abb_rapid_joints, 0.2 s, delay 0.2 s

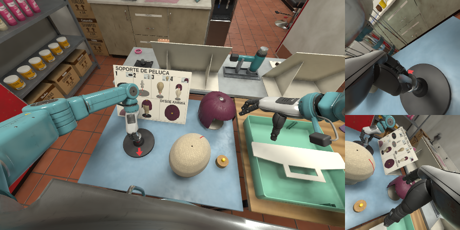R joints 41 64 -39 129 69 -68 9, 400 -217 326, 0 0 -100, 71 70 0, 96, tips 15 -12 123, 21 106 124, 4 106 125. L joints 57 30 -76 57 92 -94 -137, 401 252 93, 1 0 -100, 94 34 1, 16, tips 15 -29 124, 22 -60 126, 4 -60 126. Torso joints 403. Base. Head 10 54. Camera 111 13 710, 58 10 -81, 17 -98 0
T_ROB_R: MoveAbsJ [41.5,63.5,-38.7,129.1,68.9,-68.0,9.4], vmax, fine, tool0;
T_ROB_R: g_MoveTo 96.0;
T_ROB_R: Set_thumb [15.1,-12.0,123.1];
T_ROB_R: Set_index [21.2,105.6,124.2];
T_ROB_R: Set_middle [4.1,106.3,125.3];
T_ROB_L: MoveAbsJ [56.5,30.0,-76.2,56.6,92.0,-94.4,-137.0], vmax, fine, tool0;
T_ROB_L: g_MoveTo 16.1;
T_ROB_L: Set_thumb [15.0,-28.8,124.3];
T_ROB_L: Set_index [21.8,-59.7,125.9];
T_ROB_L: Set_middle [4.2,-60.1,125.6];
Set_torso [403.0];
Set_base [0.0,0.0,0.0];
Set_head [10.1,53.9];

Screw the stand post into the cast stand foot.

T_ROB_R: MoveAbsJ [41.3,63.5,-38.8,129.0,68.8,-67.8,9.3], vmax, fine, tool0;
T_ROB_R: Set_thumb [15.0,-12.0,123.1];
T_ROB_L: MoveAbsJ [60.6,24.6,-85.6,56.6,83.7,-100.0,-156.8], vmax, fine, tool0;
T_ROB_L: g_MoveTo 14.2;
T_ROB_L: Set_thumb [15.0,-27.5,124.3];
T_ROB_L: Set_index [21.7,-60.6,125.8];
T_ROB_L: Set_middle [4.2,-61.0,125.6];
Set_torso [404.2];
Set_base [0.0,-0.1,0.0];
